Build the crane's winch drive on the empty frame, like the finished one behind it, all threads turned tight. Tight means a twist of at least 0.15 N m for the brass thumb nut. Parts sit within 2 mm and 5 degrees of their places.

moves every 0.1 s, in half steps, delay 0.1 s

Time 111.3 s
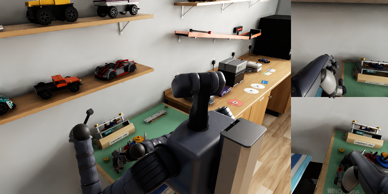C527 R452705448467593482453500588003t518533606i518559608m507544568r490540561l479540555e535686489 L416663463524579556592500461022t516479606i517428608m506457574r490459566l479461559e444693386

R506422519500482500500e490454541
R514420536500474498500m500500497r500501497l500501498e511462551
R524434557500470500500e537468564
R530454576500470500500m500500497l500501498e563474573
R535474586500470500500e583480571
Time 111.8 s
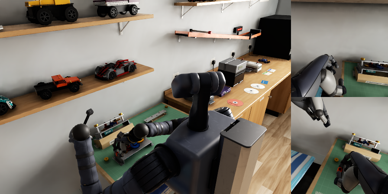C527 R457687460472593476434500575003t518533606i518559608m507544564r490541558l478541552e541676504 L416663463524579556592500461022t516479606i517428608m506457574r490459566l479461559e444693386

R537490588500470500500m500501498r500501499l500501499e593496556
R535500586500472500500
R530508578498476500500
R522514559500480500500r500501499
R514518538500486502500
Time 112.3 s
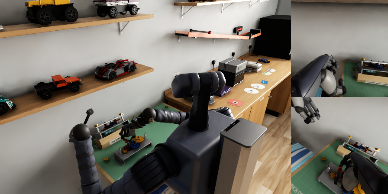C527 R466687482479593469418500557004t518533606i518559608m507545562r490542557l478542551e564674516 L416663464524579556592500461022t516479606i517428608m506457574r490459566l479461559e444693386

R506514517
R502506504500498500500
R500500500
hold
hold
R500506500504500502500
